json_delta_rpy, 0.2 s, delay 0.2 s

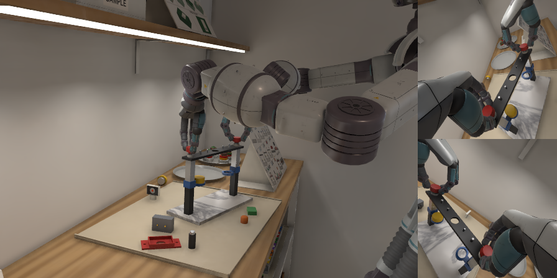R 617 77 1066, 0 2 -100, 100 4 0, 22, tips 21 36 153, 33 78 154, 9 80 153. L 708 322 1065, 1 2 -100, -59 81 1, 23, tips 22 -37 153, 34 -80 154, 9 -80 154. Base. Camera 303 1468 1327, 28 -94 -19, -95 -30 5

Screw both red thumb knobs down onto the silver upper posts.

{"right": {"position": {"x": -0.1, "y": 0.5, "z": -0.8}, "rotation": {"roll": 0.1, "pitch": 0.1, "yaw": -2.7}, "grip": 0.21, "thumb": {"thumb_x": -0.1, "thumb_y": -1.8, "thumb_z": 0.0}, "index": {"index_x": 0.1, "index_y": 1.0, "index_z": 0.0}, "middle": {"middle_x": 0.0, "middle_y": 1.0, "middle_z": 0.0}}, "left": {"position": {"x": 0.0, "y": 0.0, "z": -0.7}, "rotation": {"roll": -0.1, "pitch": -0.3, "yaw": -2.6}, "grip": 0.21, "thumb": {"thumb_x": 0.0, "thumb_y": 2.1, "thumb_z": 0.0}, "index": {"index_x": -0.1, "index_y": -1.0, "index_z": 0.0}, "middle": {"middle_x": 0.0, "middle_y": -1.0, "middle_z": 0.0}}}
